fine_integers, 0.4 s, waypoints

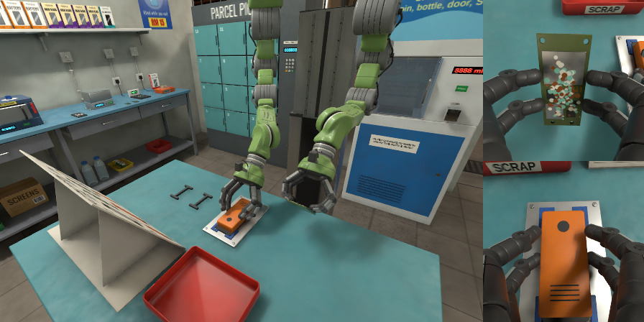R 595 6 900, 71 0 -71, 1 -100 0, 47, tips 18 -32 147, 18 31 147, -18 34 147, -18 -34 147. L 538 187 955, 71 -2 -70, -2 -100 0, 43, tips 18 29 131, 18 -29 131, -18 -29 131, -18 29 131. Base. Camera 991 345 1357, -69 -54 -48, -59 81 -5
59535,555,89978,29015,120,12010,4725,1847,-3181,14665,1842,3144,14665,-1842,3430,14667,-1842,-3381,14661,53836,18710,95508,28895,-305,12043,4284,1830,2938,13112,1842,-2946,13079,-1842,-2940,13076,-1842,2861,13079,0,0,0

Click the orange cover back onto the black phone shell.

59528,490,90240,29020,147,11935,4766,1846,-3199,14669,1842,3177,14671,-1842,822,13972,-1842,-890,13966,53893,18722,95484,28900,-307,12037,2811,1831,2373,12913,1842,-2172,12848,-1842,-2145,12874,-1842,2164,12843,1,-1,0
